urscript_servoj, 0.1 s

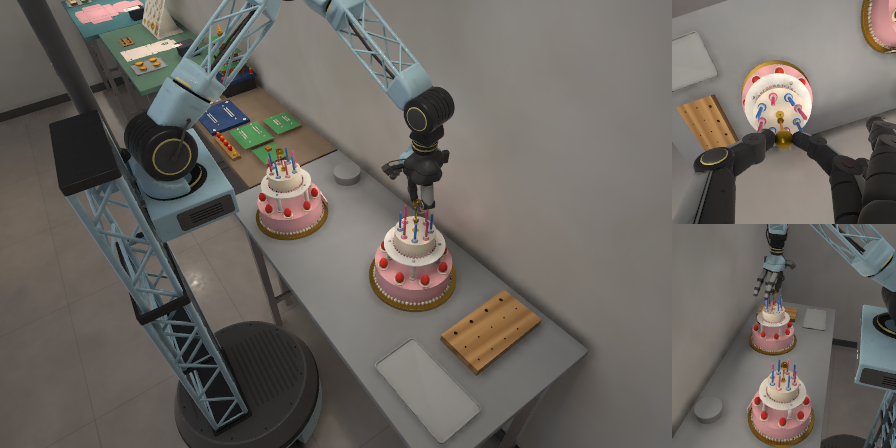R joints -9 50 -60 108 -124 -60 29, 590 -325 315, 2 8 -100, 29 95 9, 21, tips 0 -24 176, 30 111 168, 0 21 178, -30 110 167. Torso joints 765. Camera 21 -992 1075, 32 65 -69, 86 -50 -8
servoj([-0.1573, 0.8643, -1.0394, 1.8911, -2.1696, -1.0396, 0.5145])
rq_move(220)
set_thumb([0.000, -0.024, 0.176])
set_index([0.030, 0.111, 0.168])
set_middle([0.000, 0.021, 0.178])
set_ring([-0.030, 0.110, 0.167])
set_torso([0.765])

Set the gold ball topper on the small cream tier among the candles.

servoj([-0.1558, 0.8668, -1.0368, 1.8915, -2.1663, -1.0371, 0.5121])
rq_move(244)
set_thumb([0.000, -0.020, 0.175])
set_middle([0.000, 0.015, 0.177])
